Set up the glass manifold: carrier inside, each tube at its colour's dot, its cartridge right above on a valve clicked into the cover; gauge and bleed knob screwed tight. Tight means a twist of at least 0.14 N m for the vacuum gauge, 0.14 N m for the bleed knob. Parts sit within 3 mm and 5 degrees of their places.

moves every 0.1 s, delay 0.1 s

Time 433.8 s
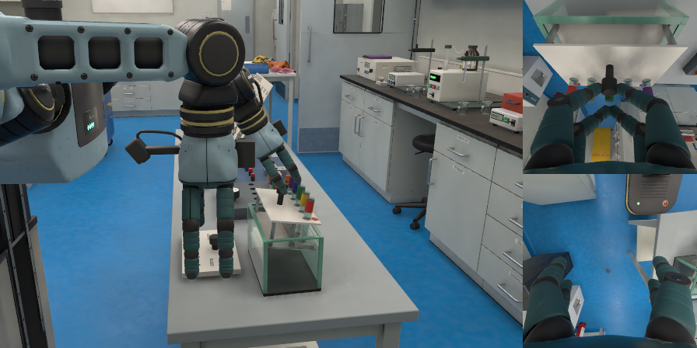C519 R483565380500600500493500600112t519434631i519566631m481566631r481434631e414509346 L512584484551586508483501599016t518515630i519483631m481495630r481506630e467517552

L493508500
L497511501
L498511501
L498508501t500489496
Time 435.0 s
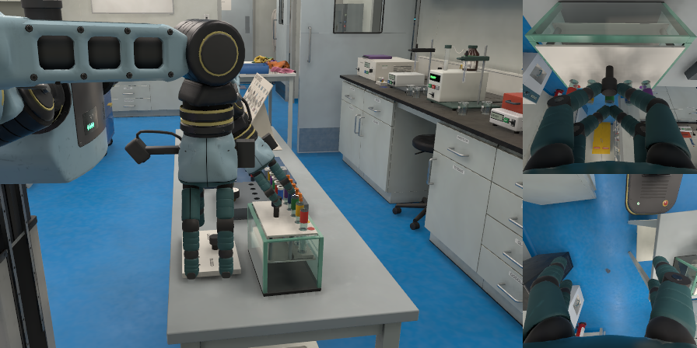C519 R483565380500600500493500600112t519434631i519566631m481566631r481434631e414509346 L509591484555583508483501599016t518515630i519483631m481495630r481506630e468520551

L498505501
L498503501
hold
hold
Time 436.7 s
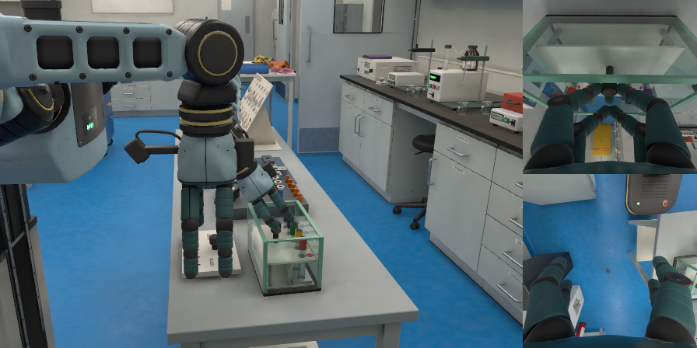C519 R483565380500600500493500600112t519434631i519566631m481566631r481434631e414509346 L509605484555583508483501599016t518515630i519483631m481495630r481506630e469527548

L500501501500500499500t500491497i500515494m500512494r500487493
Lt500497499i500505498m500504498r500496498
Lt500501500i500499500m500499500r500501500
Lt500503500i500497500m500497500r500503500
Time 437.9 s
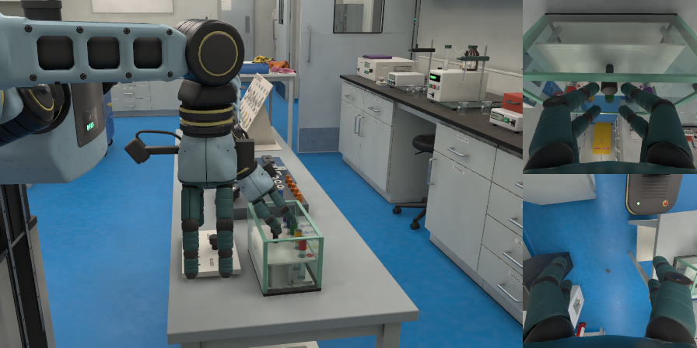C519 R483565380500600500493500600112t519434631i519566631m481566631r481434631e414509346 L509604484555583508483501599027t518522631i519478631m481479630r481521631e469527548

L496462503498496501500
L488459508496489504500e495481510
L477464515494480506500e494484512
L464475523491468509500e493489516
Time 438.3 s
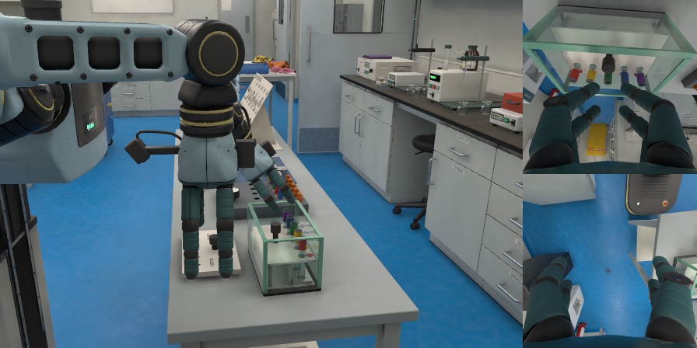C519 R483565380500600500493500600112t519434631i519566631m481566631r481434631e414509346 L507593485553584510475504597027t518522631i519479631m481479630r481522631e468522551

L453487529490459511500
L447499532490453512500
L446508532492449511500
L448519529495447510500
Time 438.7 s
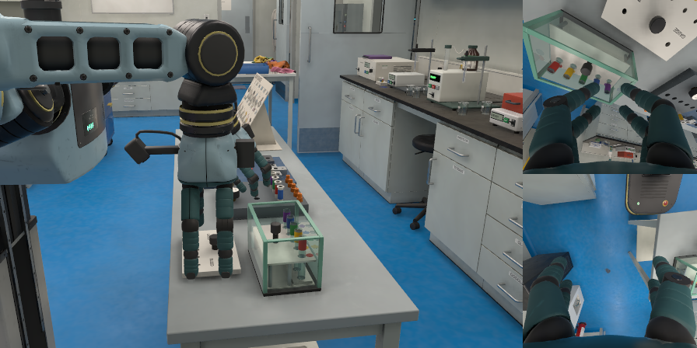C519 R483565380500600500493500600112t519434631i519566631m481566631r481434631e414510346 L492589494536591519435510575027t518522631i519479631m481479630r481522631e465520557

L452529526498446509500e501520503
L460539520501448507500
L468546515503452506500
L477546510504460504500
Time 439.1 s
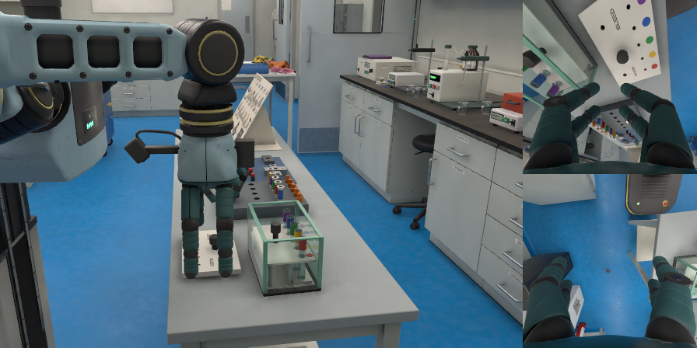C519 R483565380500600500493500600112t519434631i519566631m481566631r481434631e414509346 L477599501512594531403504525027t518522631i519479631m481479630r481522631e465527559

L485541506504469503500
L491531504503479501500
L495523502502487501500
L497516501501492500500
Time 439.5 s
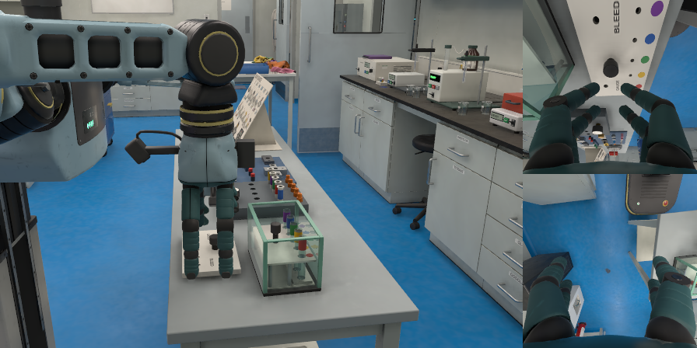C519 R483565380500600500493500600112t519434631i519566631m481566631r481434631e414509346 L472612503497593537400500491027t518522631i519479631m481479630r481522631e466536556

L498511501500495500500
hold
L499503501
hold
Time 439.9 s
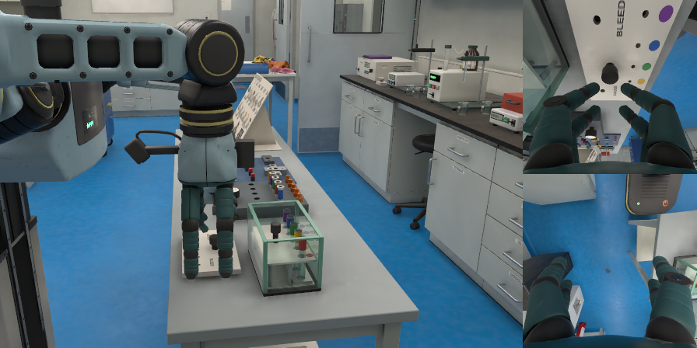C519 R483565380500600500493500600112t519434631i519566631m481566631r481434631e414509346 L471615503494593537401500485027t518522631i519479631m481479630r481522631e466539555

L499500500500500500500
hold
hold
L499500501t500503500i500496500m500496500r500503500
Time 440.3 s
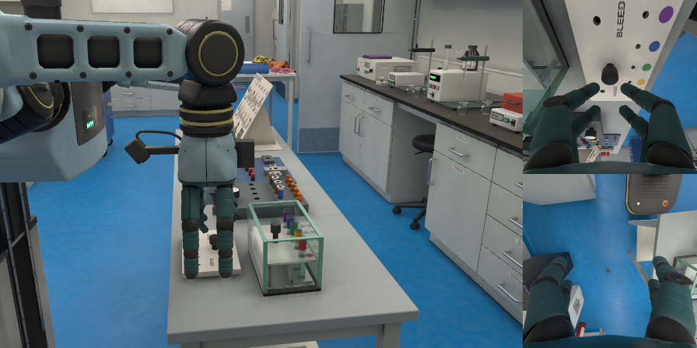C519 R483565380500600500493500600112t519434631i519566631m481566631r481434631e414509346 L471615503494593537401500484027t518522631i519479631m481479630r481522631e466539555

hold
hold
hold
L499502501r500501500
L499507501
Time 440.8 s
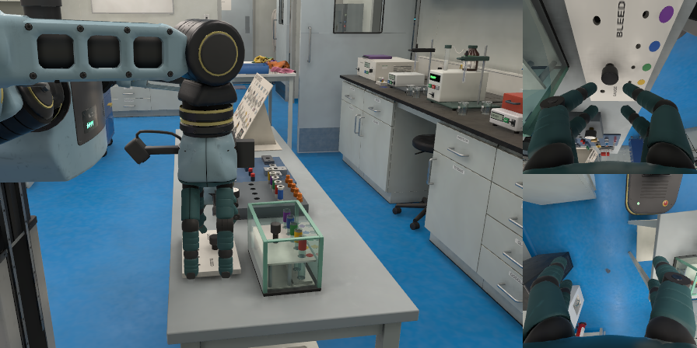C519 R483565380500600500493500600112t519434631i519566631m481566631r481434631e414509346 L471616503494593537401500485033t518525631i519475631m481475630r481524631e466539555

L499512500
L499515500
L499514501
L499511501
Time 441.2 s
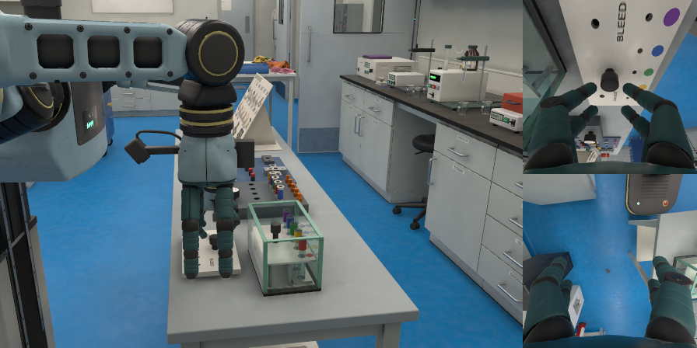C519 R483565380500600500493500600112t519434631i519566631m481566631r481434631e414509346 L471619503494593537401500484034t518525631i519475631m481475630r481525631e466541554

L499507501
L499504501
hold
hold
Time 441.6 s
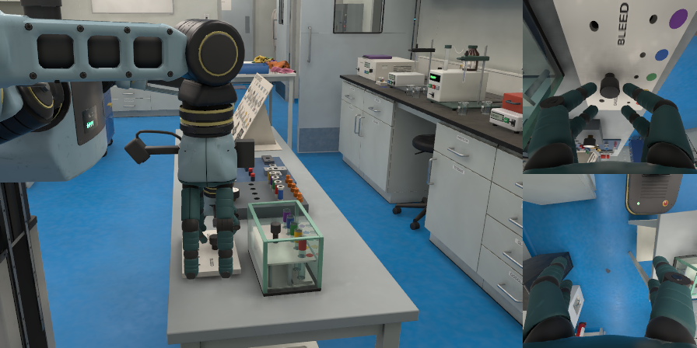C519 R483565380500600500493500600112t519434631i519566631m481566631r481434631e414509346 L471622503494593537401500484034t518525631i519475631m481475630r481525631e466543554

hold
Lt500496500i500504500m500504500r500496500
hold
Lt500496500i500504500r500496500
Lt500496500i500504500m500504500r500496500
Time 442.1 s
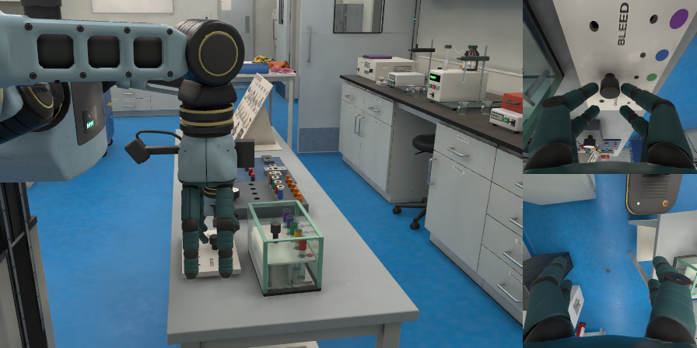C519 R483565380500600500493500600112t519434631i519566631m481566631r481434631e414509346 L471622503494593537401500485028t518522631i519477631m481477630r481523631e466543554

Lt500496500i500504500r500496500
Lt500499500i500504500m500503500r500496500
Lt500501500i500499500m500503500r500496500
Li500499500m500503501r500496500
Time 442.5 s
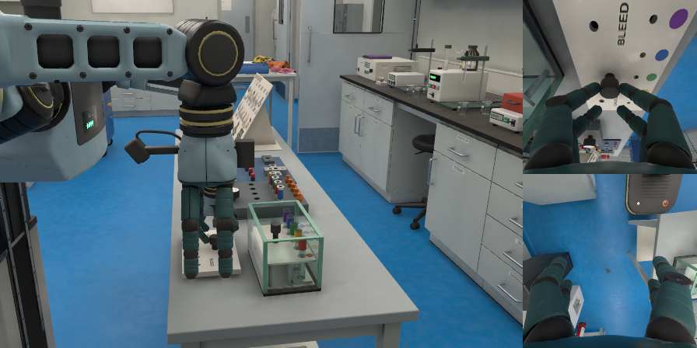C519 R483565380500600500493500600112t519434631i519566631m481566631r481434631e414509346 L471622503494593537401500485023t518520631i519480631m481481630r481518631e466543554

Lm500503501r500496500
Lm500504500r500496500
Lm500505500r500496500
Lm500505500r500496500
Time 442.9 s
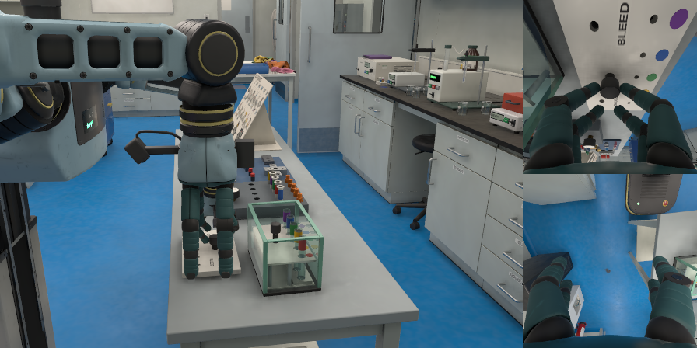C519 R483565380500600500493500600112t519434631i519566631m481566631r481434631e414509346 L471622503494593537401500485025t518521631i519479631m481485631r481513631e466543554

Lm500505500r500501500
Lm500505500
Lm500505500
Lm500505500
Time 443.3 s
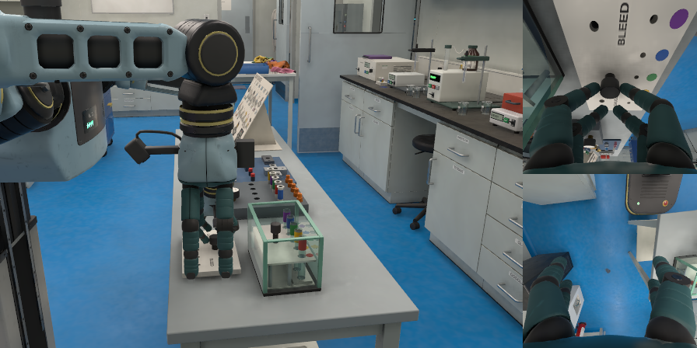C519 R483565380500600500493500600112t519434631i519566631m481566631r481434631e414509346 L471622503494593537401500485025t518521631i519479631m481491631r481513631e466543554

Li500501500m500503500
Lt500493498i500511497m500508496r500490497
Lt500487495i500520492m500516490r500481491
Lt500483493i500526488m500521486r500476487
